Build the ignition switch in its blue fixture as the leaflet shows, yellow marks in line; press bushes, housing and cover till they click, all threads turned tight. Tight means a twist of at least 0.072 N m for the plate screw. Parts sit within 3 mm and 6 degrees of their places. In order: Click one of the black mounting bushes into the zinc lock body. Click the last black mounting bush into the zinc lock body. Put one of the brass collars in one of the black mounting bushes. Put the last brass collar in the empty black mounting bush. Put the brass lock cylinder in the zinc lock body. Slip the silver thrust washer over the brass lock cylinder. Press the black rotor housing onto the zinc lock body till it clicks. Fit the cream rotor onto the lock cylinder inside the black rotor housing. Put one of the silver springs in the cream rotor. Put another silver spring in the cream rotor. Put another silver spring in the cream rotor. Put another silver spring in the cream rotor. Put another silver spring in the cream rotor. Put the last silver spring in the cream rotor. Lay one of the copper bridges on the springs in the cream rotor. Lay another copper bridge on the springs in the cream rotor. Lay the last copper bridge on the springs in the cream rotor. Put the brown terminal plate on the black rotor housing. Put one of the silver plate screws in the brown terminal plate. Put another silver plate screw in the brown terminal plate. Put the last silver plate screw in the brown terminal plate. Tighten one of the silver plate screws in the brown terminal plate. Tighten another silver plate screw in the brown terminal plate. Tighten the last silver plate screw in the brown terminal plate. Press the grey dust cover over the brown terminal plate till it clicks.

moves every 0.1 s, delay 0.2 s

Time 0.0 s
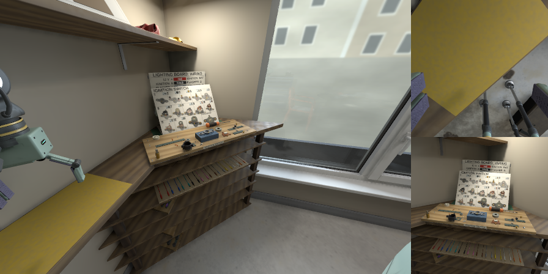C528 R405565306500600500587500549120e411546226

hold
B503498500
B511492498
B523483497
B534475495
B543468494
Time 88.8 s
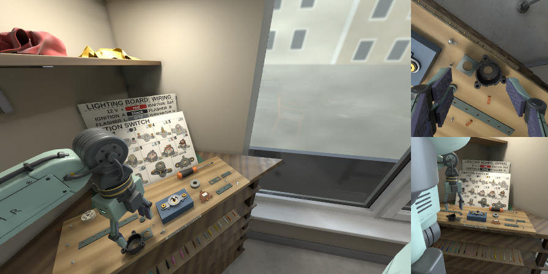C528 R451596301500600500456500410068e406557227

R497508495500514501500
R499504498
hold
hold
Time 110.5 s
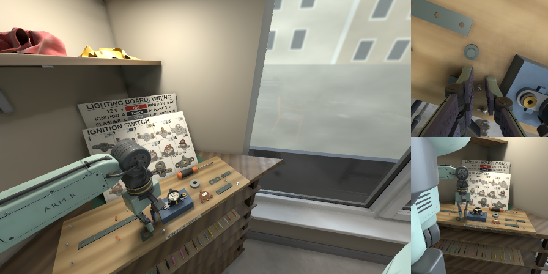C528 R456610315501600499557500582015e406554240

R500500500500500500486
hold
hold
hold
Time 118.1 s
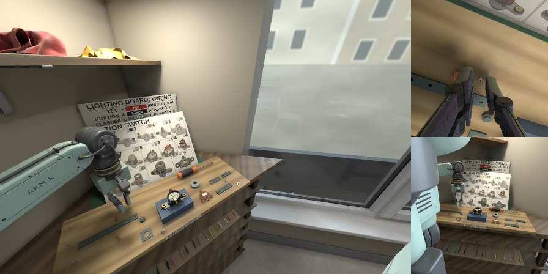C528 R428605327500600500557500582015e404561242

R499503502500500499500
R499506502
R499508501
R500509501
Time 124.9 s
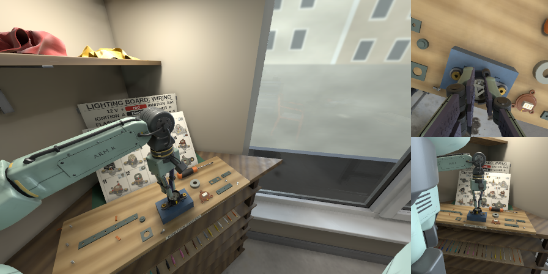C528 R468593333500600501557499582012e411550265

R500495500
R500497500
hold
hold
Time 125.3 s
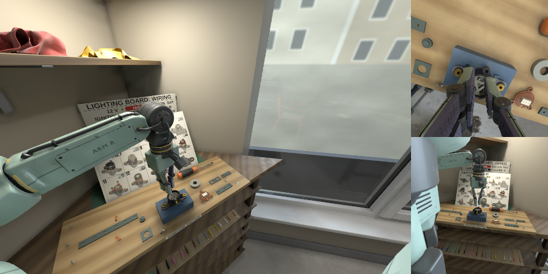C528 R468590333500600500557500582012e411549265

hold
R492498494500508500503
R483496486500518500503
R470496476500530500500e486516470
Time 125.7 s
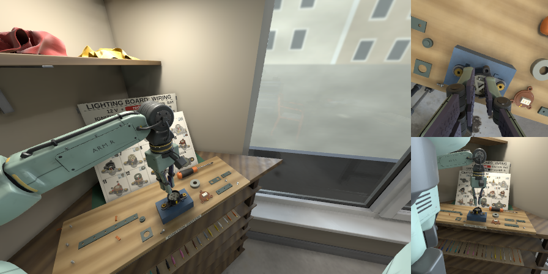C528 R468590333500600500558500582012e411549265

R461498470500539500500e487511456
R455500465500545500500e491503442
R455500465500546500500e496501440
R455501465500546501500e501500441
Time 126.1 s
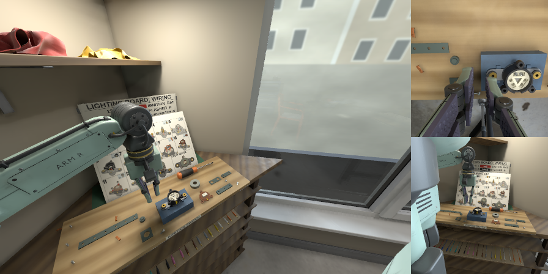C528 R454588322500600500588500548015e407555254

R454504465499547501500e506496439
R454513464499548501500e508502442
R454522464499548500500e511505444
R455530465500546500500e512511448
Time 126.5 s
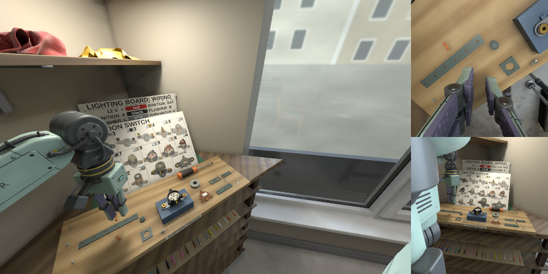C528 R436590308500600500599500485015e406555229

R457531467500544501500e512514454
R466526473500536501500e509515467
R476519482500525501500e509504478
R487510490499514501500e506498488
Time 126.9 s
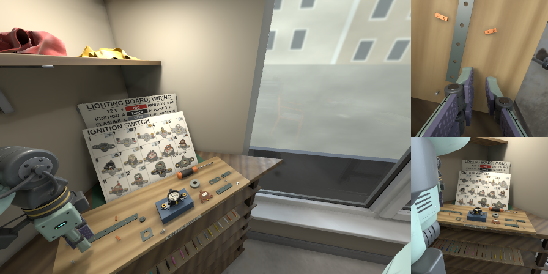C528 R418601294501600500571500429015e411559207

Re503496496
hold
hold
hold
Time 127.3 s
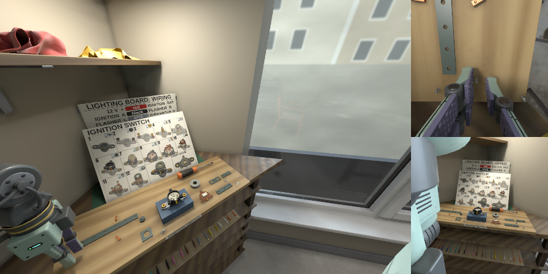C528 R413605290500600500557500418015e413560201

R500504502501500500500
R499507503502500501500
R499510502
R500509501
R500508500
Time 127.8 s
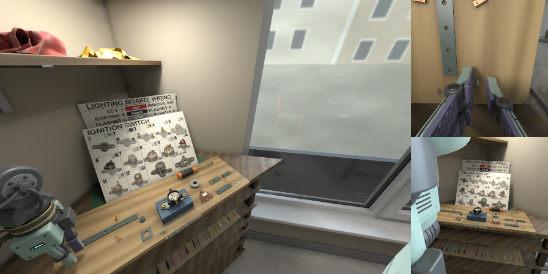C528 R413606291500600501557501418015e413561201

R500505500
R500503500
R500502500
hold
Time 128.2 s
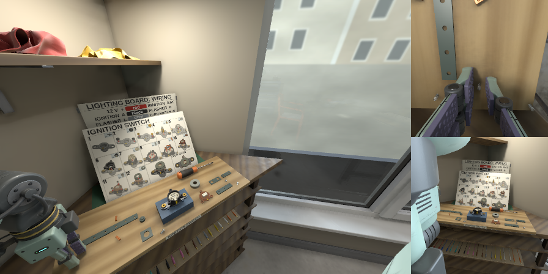C528 R413609291499600501558502418015e413563201

hold
R500500500500500500485
hold
hold
